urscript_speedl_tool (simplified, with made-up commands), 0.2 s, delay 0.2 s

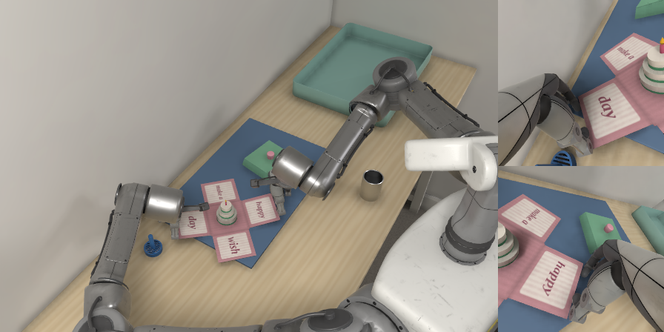R 70 1034 877, 3 99 -16, -10 16 98, 20, tips 15 25 123, 17 76 124, 7 47 80, -11 43 72. L -205 1037 809, 0 100 -3, 30 -3 -95, 19, tips 16 -26 122, 17 -76 123, 7 -47 81, -11 -43 72. Base. Camera 1850, 0 71 70, 100 1 0

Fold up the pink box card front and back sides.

right: speedl(in_tool([0.003, -0.003, -0.026, -0.39, 0.20, -0.30]), a=5)
right: rq_move(207)
right: set_thumb([0.000, 0.000, 0.000])
right: set_index([0.000, 0.000, 0.000])
right: set_middle([0.000, 0.000, 0.000])
right: set_ring([0.000, 0.000, 0.000])
left: speedl(in_tool([0.009, 0.005, -0.035, 0.08, 0.26, 0.05]), a=5)
left: rq_move(209)
left: set_thumb([0.000, 0.000, 0.000])
left: set_index([0.000, 0.000, 0.000])
left: set_middle([0.000, 0.000, 0.000])
left: set_ring([0.000, 0.000, 0.000])
set_base([0.000, 0.000, 0.00])
